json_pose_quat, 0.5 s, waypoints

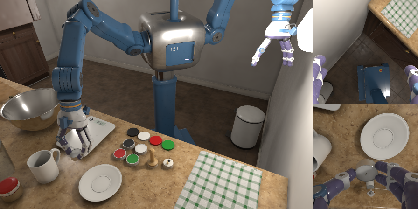R 619 -532 158, 25 -15 -96, 51 86 0, 30, tips 0 -24 146, 12 23 147, -12 23 147. L 540 229 310, 23 -12 -96, -11 -99 10, 126, tips 0 75 145, 12 -74 147, -12 -74 147. Camera 1133 -394 658, -79 21 -58, 28 96 -3
{"right": {"position": [0.619, -0.532, 0.158], "rotation": [0.144, 0.264, 0.953, -0.038], "gripper": 0.030, "thumb": [0.000, -0.024, 0.146], "index": [0.012, 0.023, 0.147], "middle": [-0.012, 0.023, 0.147]}, "left": {"position": [0.540, 0.229, 0.310], "rotation": [0.057, 0.990, -0.047, 0.121], "gripper": 0.126, "thumb": [0.000, 0.075, 0.145], "index": [0.012, -0.074, 0.147], "middle": [-0.012, -0.074, 0.147]}}

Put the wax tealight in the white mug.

{"right": {"position": [0.561, -0.637, 0.158], "rotation": [0.139, 0.250, 0.958, -0.034], "gripper": 0.016, "thumb": [0.000, -0.013, 0.142], "index": [0.012, 0.015, 0.144], "middle": [-0.012, 0.015, 0.145]}, "left": {"position": [0.539, 0.229, 0.311], "rotation": [0.057, 0.990, -0.047, 0.122]}}
